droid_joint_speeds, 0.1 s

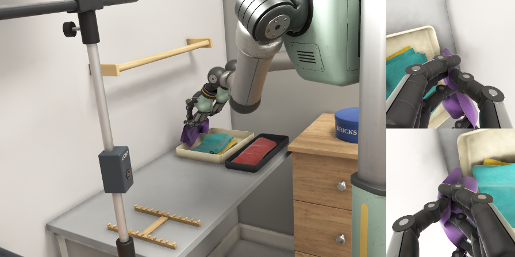R joints 52 -1 -33 42 -33 -43 -137, 798 15 902, 53 30 -79, -76 -25 -60, 0, tips 0 -12 143, 23 -7 143, 0 6 148, -23 -5 144. L joints 37 -11 -28 58 58 -62 162, 737 127 897, 53 30 -80, 81 10 58, 0, tips 0 8 144, 23 4 143, 0 -9 149, -23 7 143. Torso joints 818. Base. Camera -734 844 1393, 85 -42 -31, -47 -88 -9

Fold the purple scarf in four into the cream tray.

[-0.10, 0.07, -0.01, 0.18, -0.03, -0.04, 0.05, 1.00, 0.000, 0.000, 0.000, 0.000, 0.000, 0.000, 0.000, 0.000, 0.000, 0.000, 0.000, 0.000, -0.02, -0.02, 0.02, 0.08, 0.06, -0.12, -0.07, 1.00, 0.000, 0.000, 0.000, 0.000, 0.000, 0.000, 0.000, 0.000, 0.000, 0.000, 0.000, 0.000, 0.000, 0.000, 0.000, 0.00]
